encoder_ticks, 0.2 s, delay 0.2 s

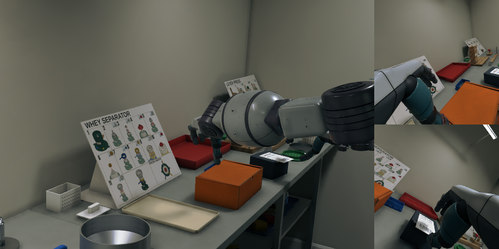R joints 34 49 -73 134 134 95 -90, 501 -168 133, 64 -19 -75, 71 -22 67, 62, tips 21 17 154, 30 99 155, 6 99 155. L joints 75 63 -79 96 123 -25 -32, 715 227 193, 6 -49 -87, -76 54 -36, 95, tips 21 0 153, 30 -116 155, 5 -115 155. Torso joints 543. Base. Camera 165 1702 645, 38 -89 -23, -91 -40 5
2433,2603,1214,3576,3576,3126,1020,62,21,17,154,30,99,155,6,99,155,2902,2761,1144,3139,3449,1761,1682,95,21,0,153,30,-116,155,5,-115,155,543,0,0,2048

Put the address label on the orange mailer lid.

2432,2590,1222,3497,3579,3079,1063,47,21,24,154,30,90,155,6,90,155,2902,2761,1144,3140,3449,1761,1682,68,21,-15,153,30,-101,155,6,-100,155,543,0,0,2048
